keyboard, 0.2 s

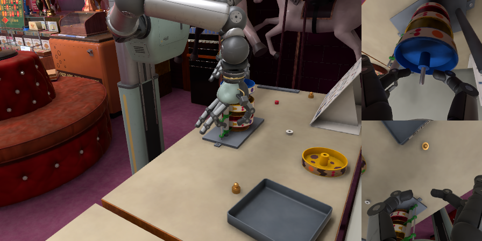R 132 410 800, -2 100 0, -97 -2 -25, 34, tips 0 -26 129, 23 102 129, 0 25 130, -23 102 129. L 200 361 1118, 14 85 -51, 90 11 42, 42, tips 0 31 129, 23 -103 129, 0 -29 131, -23 -101 131. Base. Camera 1385, -3 43 90, 100 6 0

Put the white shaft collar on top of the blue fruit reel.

L> a1 r30
